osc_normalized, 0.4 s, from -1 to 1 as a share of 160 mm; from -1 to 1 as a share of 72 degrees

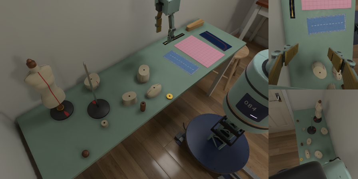R 118 -618 235, -8 1 -100, 19 98 0, 107. Camera 838 -38 858, -39 -47 -80, -77 64 0

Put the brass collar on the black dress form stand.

[0.248, 0.288, -0.187, 0.029, 0.087, -0.197, 0.26]
